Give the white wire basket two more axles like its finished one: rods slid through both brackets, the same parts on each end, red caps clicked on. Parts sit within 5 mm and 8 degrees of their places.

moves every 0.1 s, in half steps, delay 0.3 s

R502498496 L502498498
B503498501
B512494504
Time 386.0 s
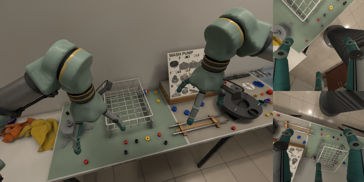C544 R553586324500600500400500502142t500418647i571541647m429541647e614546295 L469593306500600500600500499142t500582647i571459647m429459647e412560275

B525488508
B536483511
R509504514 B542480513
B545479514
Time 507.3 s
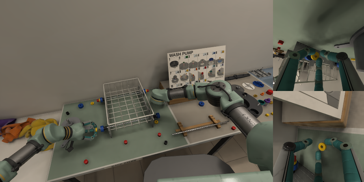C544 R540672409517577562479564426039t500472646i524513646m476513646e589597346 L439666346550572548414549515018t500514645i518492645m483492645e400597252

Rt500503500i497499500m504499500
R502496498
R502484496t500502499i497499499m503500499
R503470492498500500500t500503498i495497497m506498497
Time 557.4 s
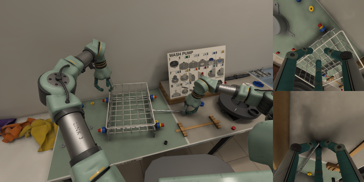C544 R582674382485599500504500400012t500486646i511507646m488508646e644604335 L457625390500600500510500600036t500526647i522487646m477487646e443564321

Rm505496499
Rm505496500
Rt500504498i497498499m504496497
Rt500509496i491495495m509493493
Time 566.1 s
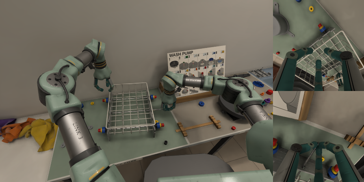C544 R549664381506600500507500400002t500489645i507505644m494505644e607594347 L456625390501600500510500600036t500526647i522487646m477487646e443564320

R494498495
hold
R496498498
hold
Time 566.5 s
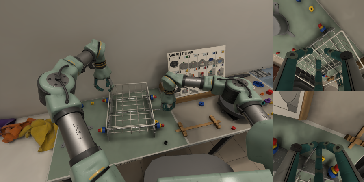C544 R548664381506600500507500400002t500489645i507505644m494505644e607595347 L457625390501600500510500600036t500526647i522487646m477487646e443564320

hold
hold
R496498498501500506500
R488498497501500512500
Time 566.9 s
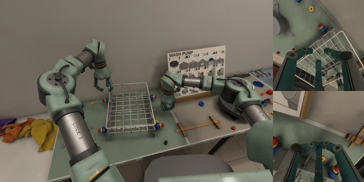C544 R548664381506600500507500400002t500489645i507505645m494505644e606595347 L457625390501600500510500600036t500526647i522487646m477487646e443564320

R480498496500500520500
R472498495498500524500
R468498495497500528500t500506498
R466498495499500530500t500503499i497498498m502497499
R464498494499500532500t500502499
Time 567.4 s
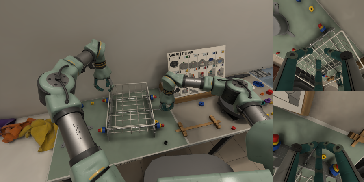C544 R545664381499600500507500400002t500489645i507505644m494505644e607596347 L456625390501600500510500600036t500526647i522487646m477487646e443564320

R466500495499500530500i498498499
R470500495498500524500t500503499i497498499
R474500495498500516500
R482500496499500510500
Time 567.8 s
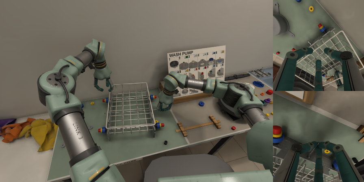C544 R539664380484599499507501400003t500488645i507505644m494505645e610601346 L457625390501600500510500600036t500526647i522487646m477487646e443564320

hold
hold
hold
hold
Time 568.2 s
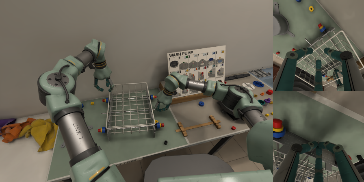C544 R535664380475597499507500400002t500489645i507505645m494505645e611604346 L457625390501600500510500600036t500526647i522487646m477487646e443564320

hold
L496496496502500500500
L484490494504500502500
L463484492508498503500
L439476488512496503500
L413470483516494504500
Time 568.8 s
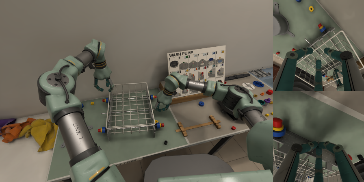C544 R535664380474597499507500400002t500489645i507505645m494505645e611605346 L456625390501600500510500600036t500526647i522487646m477487646e443564320

L392464477520494506500
L372460469523492506500
L357460460525492507500
L346462449528490505500
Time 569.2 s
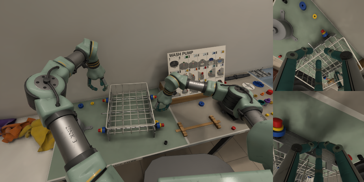C544 R535664380474597499507500400002t500489645i507505645m494505645e611605346 L447622389499600506508494599036t500526647i522487646m477487646e438562316

L339466438530490505500
L340474428534490505500
L345486420534492505500
L355498417536492504500
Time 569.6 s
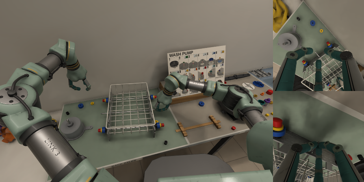C544 R535664380474597499507500400002t500489645i507505645m494505645e611605346 L424616384495598520504480598036t500526647i522487646m477487646e426561303

L368510415536494502500
L386522416536494502500
L405534422536496500500
L425542430534496499500
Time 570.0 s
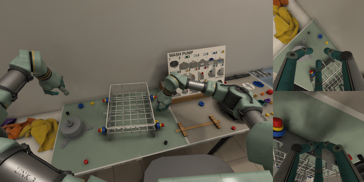C544 R535664380474597499507501400002t500489645i507505645m494505645e612605346 L399614373492592537500463593036t500526647i522487646m477487646e412566283

L444548440534498497500
L461550450532498497500
L478550462533500495500
Re492500501 L491548471531500495500e500600442
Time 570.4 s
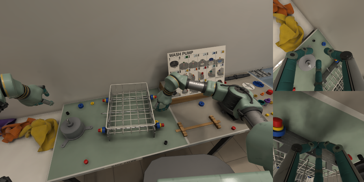C544 R535664380474597499507501400002t500489645i507505645m494505645e612605346 L385618362491585552498447585036t500526647i522487646m477487646e402581263

L500542480528502497500e504594456
L507536487524502496500e507584471
L513528493520502498500e508568481
L513520495514502497500e509556487
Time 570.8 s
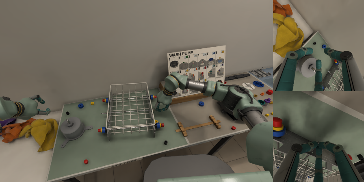C544 R535664380474597499507500400002t500489645i507505645m494505645e612605346 L380627356493573568496432573036t500526647i522487646m477487646e400597250

L510512497510502499500e507536493
L508506499506500499500
hold
hold
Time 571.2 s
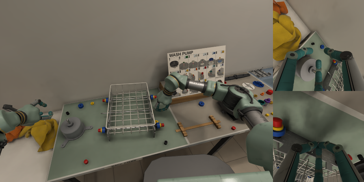C544 R535664380474597499507500400002t500489645i507505645m494505645e612605346 L381632355494566574496425566036t500526647i522487646m477487646e402610245

L502496496
hold
hold
hold
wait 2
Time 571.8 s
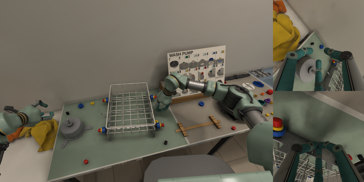C544 R535664380474597499507500400002t500489645i507505645m494505645e612604346 L381633355495565576495424564036t500526647i522487646m477487646e402613244

L504496498
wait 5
L502496496e501510508
Le505524511
Rt500502499i498498499m502498499 L502498500502502500500t500498500i499501500m501500500
R500502498t500501500i499500500m501500500 L501502512502506500500t500494498i494503498m506503498e502514522
R500500498498500498500t500499500i501501500m499501500 L501508526502510500500t500498500i499501500m501500500e499500530
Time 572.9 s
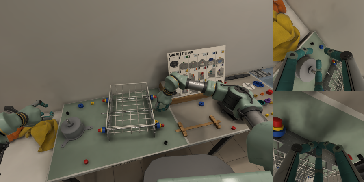C544 R535664380474597499507500400002t500489645i507505645m494505645e612605346 L381632355495565576495424564036t500526647i522487646m477487646e402613245

R502494498t500497500i502501500m498501500 L500516542504514500500t500501500
R507482495500498498500t500496500i504502500m497502500 L498520556504516500500i502499501m499499501
R513470489506492499500t500493500i508503500m493504500 L494528562506516501500
R518462478512482501500t500493501i509504501m491505501 L491534565508516501500
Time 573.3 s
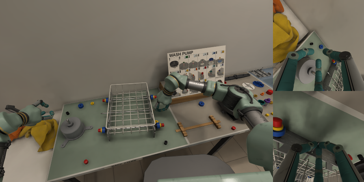C544 R535664380474597499507500400004t500488645i507506645m493505645e611605346 L381633357497564577497423564029t500522646i519489646m480488646e403616247

R522462458524466502500i508504501m492504501 L489546567510516499500
R524468438534450505500t500497501m494502501 L489558573510514497500
R524476420545434511500m497501501 L491568575511512495500
R527484408551422517500i501500501 L492570576511510495500
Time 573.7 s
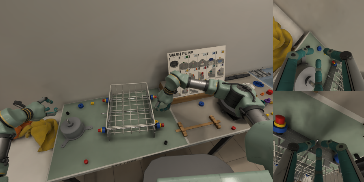C544 R536660378475597500512503401020t500480646i515509645m486509645e613602346 L380639368504562579503421562033t500525646i521488646m479487646e402614255

R528490404554416525500 L495568566509508495500
R530494402553412531500 L499560552506508497500
R528498404550410539500 L503552534504508498500
R527502406548408545500 L506542519502510500500
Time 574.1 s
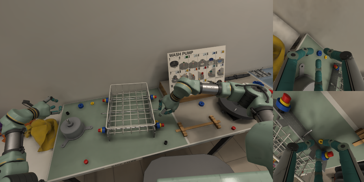C544 R539657367467594513544527414027t500478646i519511646m482511646e625601343 L378649380511557581504418557033t500525646i521488646m479487646e407622269

R525508408541410548500 L510532501498510502500
R523514408535412552500 L513524487496510504500
R519522411529418549500 L516518476493510507500
R512530417526424547500 L519516468491510507500
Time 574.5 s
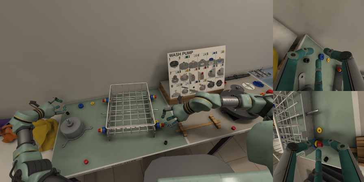C544 R543657353442580515568558454027t500478647i519511647m481511647e644608335 L378658386516555582506417555033t500525646i521488646m479487646e412626281

R507532426520436542500 L519514470491508507500
R502534436515446536500 L516516476491508505500
R495536451510460525500 L513520487
R489536467506474517500 L510522499
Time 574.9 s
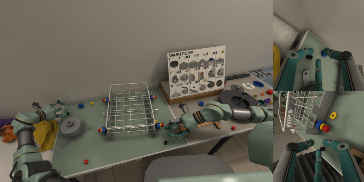C544 R545660339421561495562579494027t500478647i519511647m481511647e658617323 L380661383519559579512419557033t500525646i521488646m479487646e411627280

R490528481 L508518503
R493516489 L506510503
hold
hold
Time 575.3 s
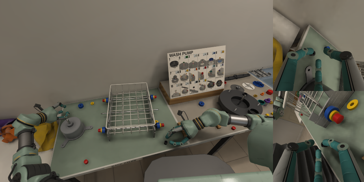C544 R544665332416551481551586510027t500478647i519511647m481511647e659626319 L382665381520561577515421559033t500525646i521488646m479487646e411627278

hold
hold
R496508496t500497500i503502500m497501500 L504508502500500502500
R491516493500498500500 L507520507500498502500
R487522493 L507526509
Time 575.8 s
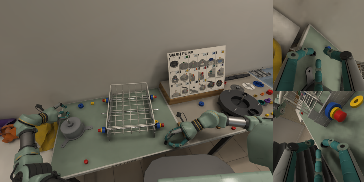C544 R543667330416550480549587512027t500478647i519511647m481511647e658628318 L382666381520561576515421559033t500525646i521488646m479487646e412628279

R487522493 L507524509
L505516507
R496508496 L506506503
hold
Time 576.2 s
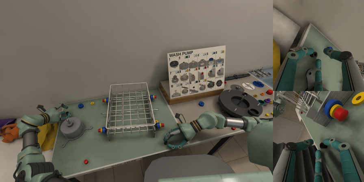C544 R541670330416550479549587512033t500476647i521512647m479512647e657629319 L383670383519562576515421560033t500525646i521488646m479487646e412629280

hold
hold
R500500498t500504500i496498500m504498500 L502498498t500496500i497502500m503502500
Rt500505500i495497500 L502500498t500495500i496502500m504503500
R500502498t500505500i495497500m505498500 Lt500495500i496502500m504503500
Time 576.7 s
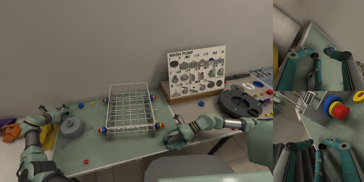C544 R540671330416550479549587512033t500475647i522513647m479512647e656631319 L383671384519562576515421560033t500525646i521488646m479487646e413630281

R500498496t500505500i495497500m505498500 Lt500495500i496502500m504503500
R502492496t500505500i495497500m504497500 L502494498t500495500i496502500m504502500
R504482498t500502499i496498498m503498498 L502490496t500499499i498501499m502501499
R508464505501508494500t500504498i493496496m506496496 L500476496500500502500t500497498i494503497m506503497
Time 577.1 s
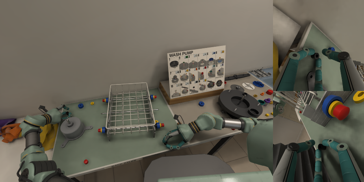C544 R540672330416550479549586512023t500481647i517510647m483510647e655631319 L383672384519562576515421560024t500519646i518490647m482490647e414630281

R509452513499518488500m507497496 L498462496498498504500t500496498i493504497m507504497
R508446521498530476500t500504499i493497497m508497497e504442524 L490458501489494505500
R505446529495542467500e495440532 L483460508483490506500
R502448536492552459500 L478468518477484508500
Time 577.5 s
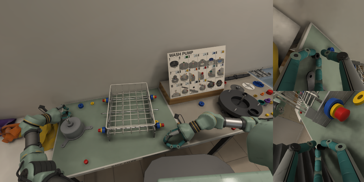C544 R540670330416551479549586512016t500485646i514507646m484507646e656630319 L383671384519562576515421560018t500516646i515492646m485492646e413630281

R499450546487568450500 L478474522473478511500
R498450556483582444500 L484478524467472511500
R500456562480596442500 L500480520461462510500
R502462562478606442500 L523480514457450506500
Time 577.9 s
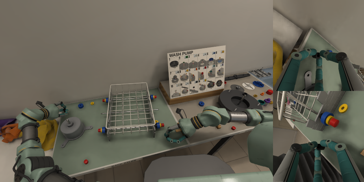C544 R542663334423563493563578500012t500488645i514506646m485506646e656621323 L380666385514567573515426566014t500512644i515494646m485494646e412625283

R504470561473610443500 L552480505454434501500
R506478557469614447500 L573478497454422497500
R509484555463616450500 L590478489455414491500
R511492555458618456500 L600478484457412488500e533450574
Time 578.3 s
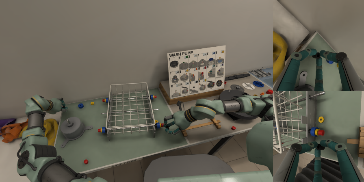C544 R542657345452586517573550454012t500489645i514506646m485506646e643609335 L380664388496583556502444583013t500512644i515494646m485494646e414619291

R511496555453620463500 L606480482460412482500e540442580
R508498557452622473500 L607482478460412476500e546432583
R508502557451622485500 L605484476463412470500e551436575
R508504559454624495500 L603484474465412464500e553452570
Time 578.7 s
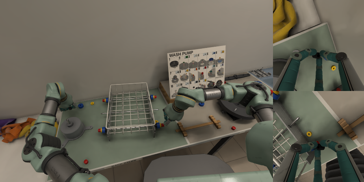C544 R544655354489598517539520410012t500489645i514506646m485506646e623598344 L393662386482594529462466586013t500512644i515494646m485494646e417614298

R508508559459624506500 L601486474470414459500
R508512561465626513500 L601490472474416453500
R506514561474626518500 L597496469479420446500
R506518561482626522500 L594502469484424442500
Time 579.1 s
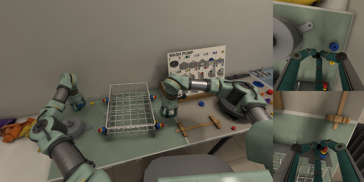C544 R545656363501600493476493403012t500489645i514506646m485506646e613598346 L409660383490599503422490562013t500512644i515494646m485494646e422604309

R504520559490618521500 L584508468488432442500
R503520553494608521500 L573510469493440445500
R502520544498592518500 L561512474499452454500
R501520532501574514500 L546514478502462464500
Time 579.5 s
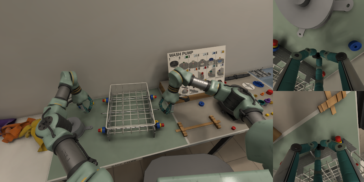C544 R545658373483597484422476441012t500489645i514506646m485505646e614607345 L424660378519598494405520524013t500512644i515494646m485494646e425605312

R498524522501550510500 L534520485500474476500
R497526512501530506500 L523522490501484486500
R498520504 L515518493
hold
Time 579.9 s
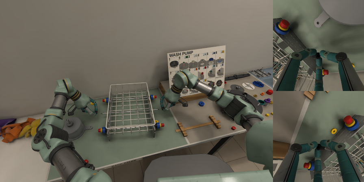C544 R545662380468595494407468485012t500489645i514506646m485505646e619618342 L434662375543590500410543499013t500512644i515494646m485494646e421613306

hold
hold
R500498498 L504496496500500498500
R492498497499500506500 L506494497501500494500
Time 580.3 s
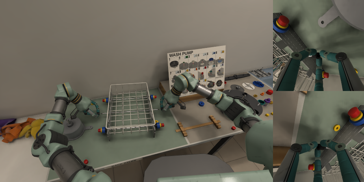C544 R544665382466594497406466493012t500489645i514506646m485505646e619622341 L436665374547588503412547494013t500512644i515494646m485494646e420617303

R484498496499500512500 L510494497501500488500
R482498496 L514494497
R486498497 L514496497
R490498497 L512496497
R494500497502500502500 L508498497
